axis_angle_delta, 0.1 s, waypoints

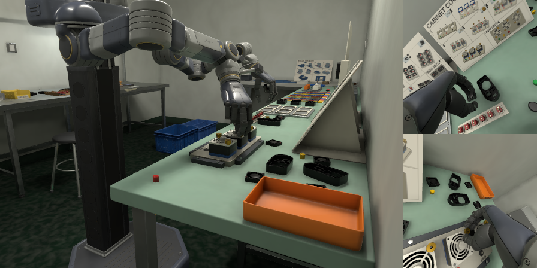R 511 -54 71, -1 0 -100, 67 -74 0, 14, tips 14 33 124, 24 61 126, 6 63 125, -10 43 56, -22 41 51. L 450 405 98, 0 0 -100, -100 0 0, 22, tips 16 -28 125, 24 -65 125, 6 -65 125, -10 -40 66, -22 -40 59. Base. Camera 775 -791 267, -45 85 -26, 88 47 0

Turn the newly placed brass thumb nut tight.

right position: 0.1 0.1 -0.1; rotation: 0.03 -0.01 1.00 13.0; gripper: 1.6; thumb: 0.1 -0.1 0.0; index: 0.0 0.2 0.0; ring: 0.0 -0.2 0.6; little: 0.0 -0.1 0.4
left position: 0.0 0.0 0.0; rotation: 0.47 0.10 -0.88 0.8; gripper: 2.2; thumb: 0.0 0.0 0.0; index: 0.1 -0.1 0.0; middle: 0.0 0.0 0.0; ring: 0.0 0.0 -0.1; little: 0.1 0.0 -0.1
base: 0.0 0.0 0.0
